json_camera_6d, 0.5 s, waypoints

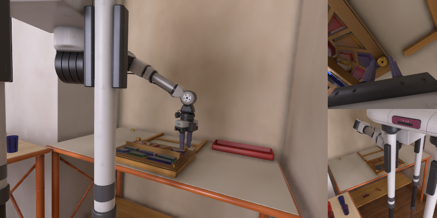R 100 171 853, -6 99 10, 75 -2 66, 34. Base. Camera 297, 6 -99 -10
{"arm": {"position": [0.100, 0.171, 0.853], "rotation": [-0.658, -0.112, 0.744, 0.750, -0.017, 0.661], "gripper": 0.034}, "base": [0.000, 0.000, 0.000]}

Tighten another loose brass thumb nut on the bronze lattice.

{"arm": {"position": [0.100, 0.172, 0.853], "rotation": [-0.737, -0.110, 0.667, 0.673, -0.030, 0.739], "gripper": 0.000}, "base": [0.000, 0.000, 0.000]}
